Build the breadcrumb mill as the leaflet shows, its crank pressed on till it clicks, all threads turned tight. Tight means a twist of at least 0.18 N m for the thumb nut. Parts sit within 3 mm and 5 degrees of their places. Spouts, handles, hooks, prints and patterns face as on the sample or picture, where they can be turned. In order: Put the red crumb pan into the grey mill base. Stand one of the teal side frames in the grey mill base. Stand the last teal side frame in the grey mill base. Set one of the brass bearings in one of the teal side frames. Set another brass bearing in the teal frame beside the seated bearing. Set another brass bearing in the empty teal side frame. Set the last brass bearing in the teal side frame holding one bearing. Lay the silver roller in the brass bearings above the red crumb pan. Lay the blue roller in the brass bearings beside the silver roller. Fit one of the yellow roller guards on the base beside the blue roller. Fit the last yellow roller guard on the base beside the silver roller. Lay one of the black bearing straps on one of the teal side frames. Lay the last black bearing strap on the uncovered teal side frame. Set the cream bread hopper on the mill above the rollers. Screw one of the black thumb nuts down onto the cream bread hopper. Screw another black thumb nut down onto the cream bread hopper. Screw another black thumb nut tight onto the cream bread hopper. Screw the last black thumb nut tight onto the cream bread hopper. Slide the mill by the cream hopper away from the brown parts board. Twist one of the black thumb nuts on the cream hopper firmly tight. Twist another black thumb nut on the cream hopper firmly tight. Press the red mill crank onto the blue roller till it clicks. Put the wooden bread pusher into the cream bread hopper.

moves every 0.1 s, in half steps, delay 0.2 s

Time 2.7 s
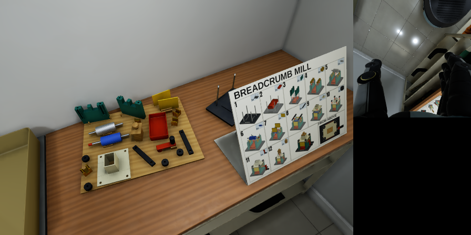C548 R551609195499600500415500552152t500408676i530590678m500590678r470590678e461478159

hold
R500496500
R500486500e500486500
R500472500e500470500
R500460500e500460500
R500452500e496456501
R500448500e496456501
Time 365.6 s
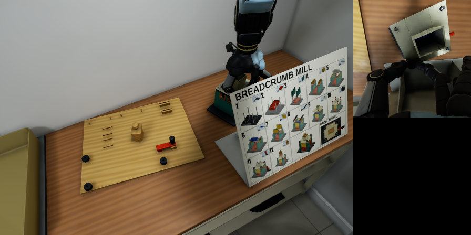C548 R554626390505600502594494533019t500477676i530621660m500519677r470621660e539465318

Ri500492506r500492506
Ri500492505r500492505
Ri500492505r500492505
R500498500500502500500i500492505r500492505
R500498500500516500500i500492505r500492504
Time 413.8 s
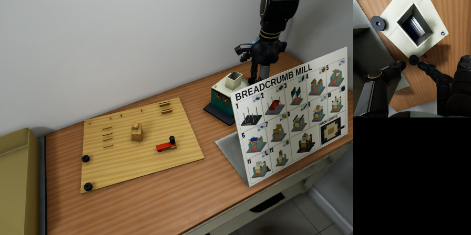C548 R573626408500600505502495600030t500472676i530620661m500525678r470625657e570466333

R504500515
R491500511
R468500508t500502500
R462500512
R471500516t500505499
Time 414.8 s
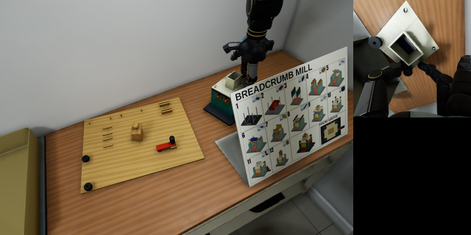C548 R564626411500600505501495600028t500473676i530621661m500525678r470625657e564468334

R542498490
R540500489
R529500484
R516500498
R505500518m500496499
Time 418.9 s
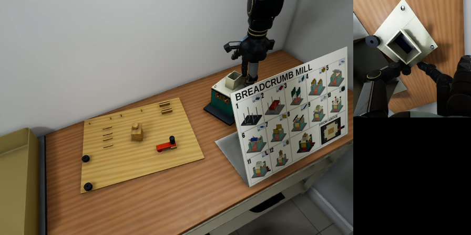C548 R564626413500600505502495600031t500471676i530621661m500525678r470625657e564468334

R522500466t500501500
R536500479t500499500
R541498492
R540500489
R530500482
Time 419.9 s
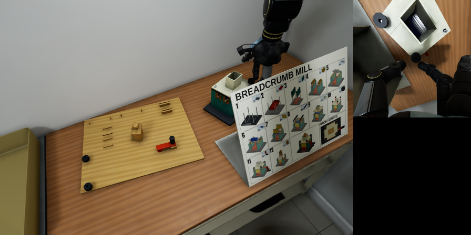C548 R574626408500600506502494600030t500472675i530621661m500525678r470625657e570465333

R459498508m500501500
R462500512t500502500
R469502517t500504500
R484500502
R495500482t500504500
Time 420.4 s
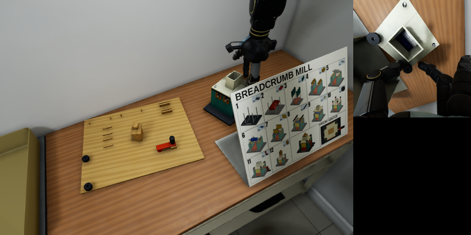C548 R564626413500600505502495600033t500470676i530621661m500526678r470625657e564468335

R509500469
R521500468t500501500
R536500479t500499500
R542500490
R540500489m500497500
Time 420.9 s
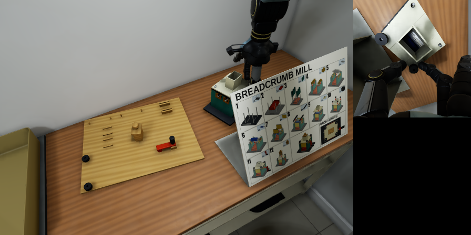C548 R566626407500600506502494600030t500473676i530621661m500527678r470625657e565466332

R529500484
R517500497m500495500
R505500518m500495499
R493500532m500498499
R479500532m500501500
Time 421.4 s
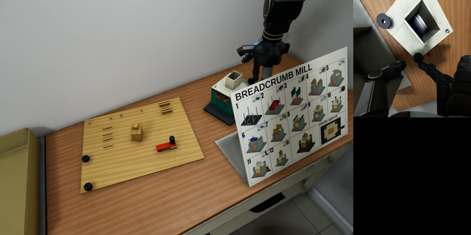C548 R574626406500600506502494600030t500472676i530621661m500526678r470625657e571464332

R464498521
R457500509
R459500513
R471500516t500503499
R486500502t500504499
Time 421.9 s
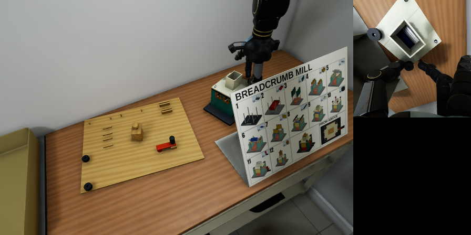C548 R567626411500600505502495600033t500469677i530621661m500525678r470625657e567467334

R495500482t500504499
R507500468
R521500468t500501500
R536500479t500499500
R542500490t500499500
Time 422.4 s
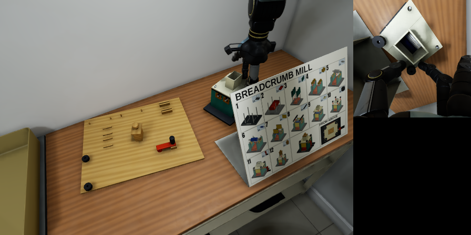C548 R565626409500600506502494600029t500473676i530621661m500526678r470625657e565467333

R540500489m500497499
R529500484
R513500499m500495498
R498500519m500495498
R479500523m500497499
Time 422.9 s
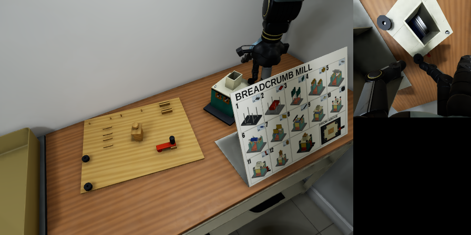C548 R574626405500600506502494600033t500472676i530621661m500528679r470625657e570464332

R468500514m500500501
R475498507m500501501
hold
hold
hold
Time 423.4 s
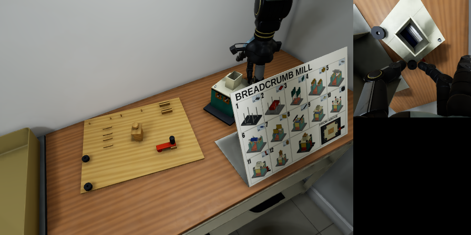C548 R569626409500600506502494600030t500472676i530621661m500525678r470625657e567466333

hold
R500500500
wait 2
R502500501
R507500505
R513500510
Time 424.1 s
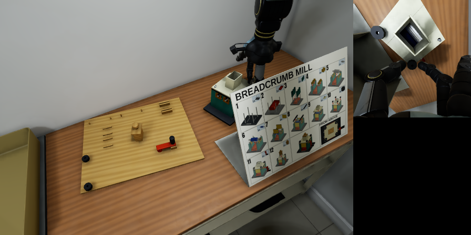C548 R569626409500600506502494600030t500472676i530621661m500525678r470625657e568466333

R511500514
R491500511
R468500508501500498500
R462500512t500503500
R469500517t500505499
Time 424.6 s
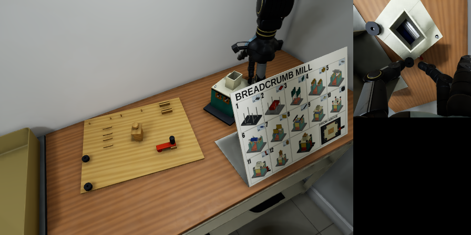C548 R570626411500600505502495600032t500470676i530621661m500525678r470625657e568467334

R483500504t500505499
R494500484
R507500468
R522500466t500501500
R536500479t500499500
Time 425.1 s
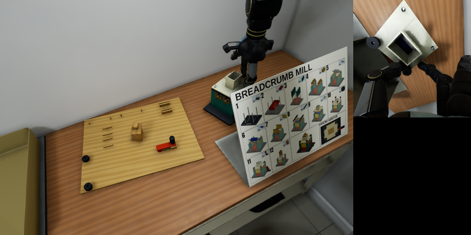C548 R564626412501600506502494600029t500473676i530621661m500525678r470625657e564468334

R541500492
R538500488
R530500482m500497499
R517500497m500496499
R505500518
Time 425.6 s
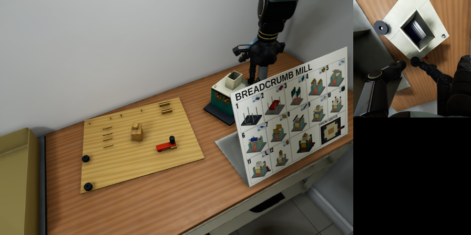C548 R572626406500600506502494600033t500473676i530621661m500528679r470625657e569465332

R492500534498500499500
R479500532m500501500
R464500521m500501500
R457500507
R459500513
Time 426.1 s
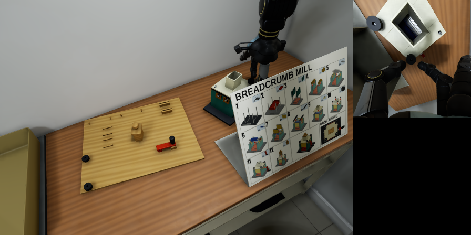C548 R572626411501600505502495600029t500472676i530621661m500525678r470625657e569467334

R470500518t500504500
R486500502
R495500482t500504499
R507500468
R521500468t500501500
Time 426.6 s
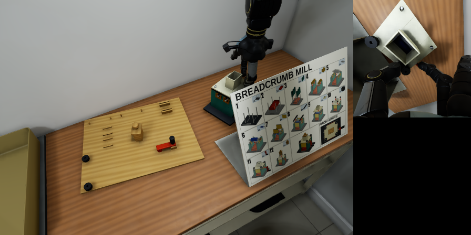C548 R564626413501600505502495600031t500471676i530621661m500526678r470625657e564469335

R536500479t500499500
R542500490
R540500489
R529500484m500496499
R516500498m500495499
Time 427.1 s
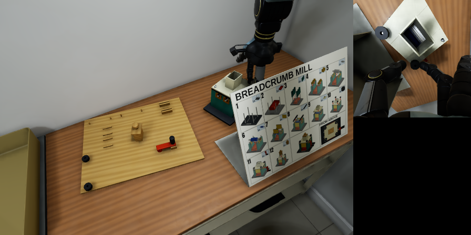C548 R570626407501600506502494600033t500473676i530621661m500529679r470625657e568465332

R505500518
R493500532m500499500
R479500532
R464498521m500501500
R457500509
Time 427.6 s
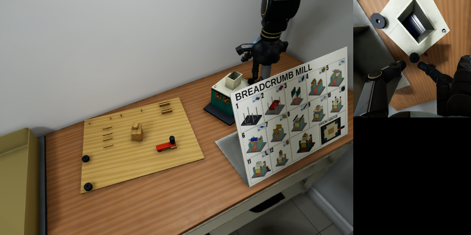C548 R573626410501600505502495600029t500472676i530621661m500525678r470625657e569467334

R459500513
R471502516
R486500502t500504499
R495500482
R507500468t500503500
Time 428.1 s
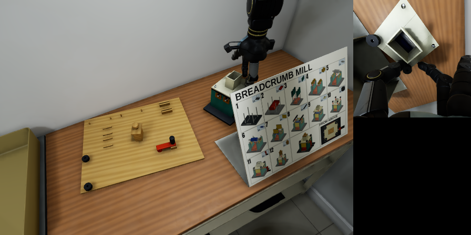C548 R564626413501600505502495600032t500470676i530621661m500526678r470625657e564469335

R521498468t500501500
R536500479t500499500
R542500490
R540500489
R529500484m500495499
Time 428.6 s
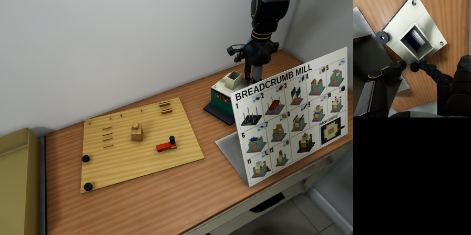C548 R567626407501600506502494600032t500473676i530621661m500529679r470625657e566466332

R513500499m500494499e502500501
R498500519m500494499e492510508
R479500523e483512508
R469500515m500501500e479508504
R477498507
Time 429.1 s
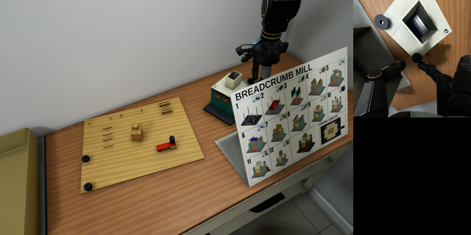C548 R573626407500600505502495600029t500472676i530621661m500525678r470625657e569465333

R491500500
hold
hold
hold
R503500503
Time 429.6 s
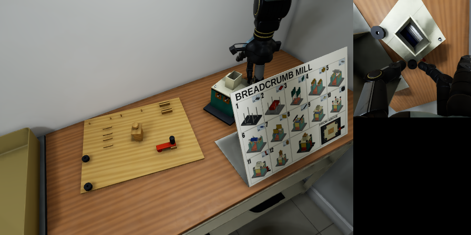C548 R569626409501600505502495600030t500472676i530621661m500526678r470625657e566466333

R508500508501500503500
R512500512
R511498514
R489500510
R466500507t500501500
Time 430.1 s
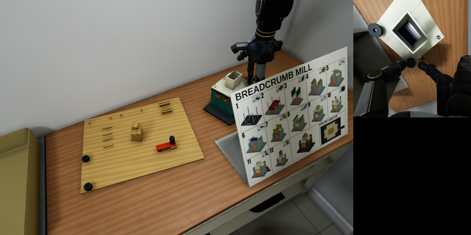C548 R570626411500600506502494600030t500472676i530621661m500526678r470625657e568467334

R462500512t500503500
R469500517t500505500
R483500503
R495500482t500505499
R507500468
